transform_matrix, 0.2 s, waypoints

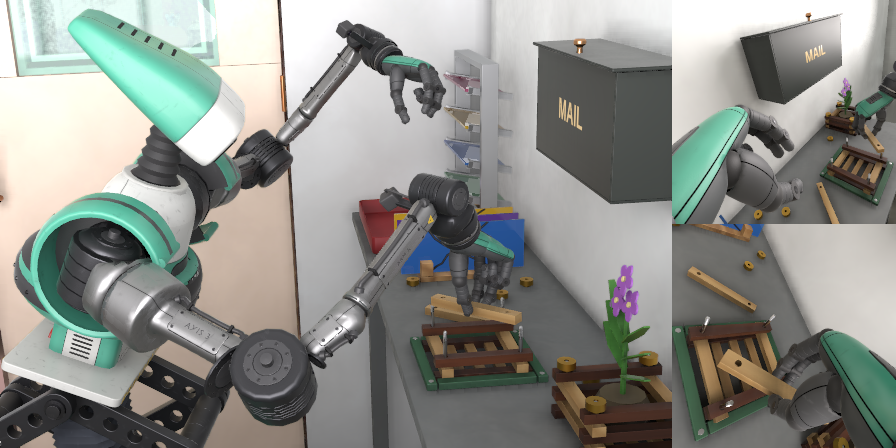R 610 -54 128, 0 0 -100, 61 79 0, 15, tips 16 33 124, 24 62 125, 7 62 124, -10 43 56, -22 42 51. L 522 314 352, 8 -57 -82, -86 37 -35, 32, tips 15 -23 125, 24 -70 126, 6 -70 126, -10 -40 66, -21 -39 60. Base. Camera 552 -1305 641, -11 95 -29, 99 10 -4
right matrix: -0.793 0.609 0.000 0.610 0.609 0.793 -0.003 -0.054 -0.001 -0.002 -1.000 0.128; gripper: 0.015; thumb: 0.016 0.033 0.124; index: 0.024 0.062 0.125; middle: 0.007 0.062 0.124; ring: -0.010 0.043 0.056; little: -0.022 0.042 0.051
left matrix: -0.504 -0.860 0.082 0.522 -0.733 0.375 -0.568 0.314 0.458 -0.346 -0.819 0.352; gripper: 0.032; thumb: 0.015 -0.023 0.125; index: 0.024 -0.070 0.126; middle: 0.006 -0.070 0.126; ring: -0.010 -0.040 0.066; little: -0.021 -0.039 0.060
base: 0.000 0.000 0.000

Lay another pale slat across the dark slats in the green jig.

right matrix: -0.601 0.799 -0.001 0.633 0.799 0.601 -0.002 -0.022 -0.001 -0.002 -1.000 0.126; gripper: 0.000; thumb: 0.016 0.039 0.122; index: 0.023 0.058 0.124; middle: 0.006 0.059 0.123; ring: -0.010 0.042 0.056; little: -0.021 0.041 0.052
left matrix: -0.504 -0.860 0.082 0.522 -0.732 0.375 -0.569 0.315 0.458 -0.347 -0.818 0.352; index: 0.024 -0.069 0.125; middle: 0.006 -0.071 0.126; ring: -0.010 -0.040 0.065; little: -0.021 -0.039 0.059
